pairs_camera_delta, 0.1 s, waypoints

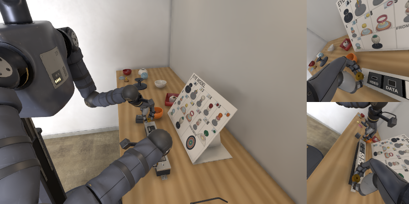R 5 232 670, 1 88 48, 2 -48 88, 20, tips 15 30 124, 24 66 125, 6 65 125, -10 42 57, -22 42 51. L -28 92 926, 1 87 49, -58 40 -71, 20, tips 15 -31 124, 24 -66 125, 6 -65 125, -10 -42 56, -22 -41 51. Base. Camera 610, -1 -87 -49

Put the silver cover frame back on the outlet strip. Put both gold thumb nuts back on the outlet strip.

R: position x=+28 y=-6 z=+15 rotation rx=+0.2 ry=-22.1 rz=-12.1 grip=-14 thumb thumb_x=+1 thumb_y=+14 thumb_z=-4 index index_x=-1 index_y=-8 index_z=-2 middle middle_x=+1 middle_y=-6 middle_z=-2 ring ring_x=+0 ring_y=+1 ring_z=-1 little little_x=+1 little_y=-1 little_z=+0 | L: position x=+8 y=+1 z=+5 rotation rx=-0.1 ry=-3.2 rz=-1.8 grip=-14 thumb thumb_x=+1 thumb_y=-15 thumb_z=-5 index index_x=-1 index_y=+7 index_z=-2 middle middle_x=+0 middle_y=+6 middle_z=-2 ring ring_x=+0 ring_y=-1 ring_z=-1 little little_x=+0 little_y=+0 little_z=+0 | base forward=+0 left=+0 turn_left=+0.0
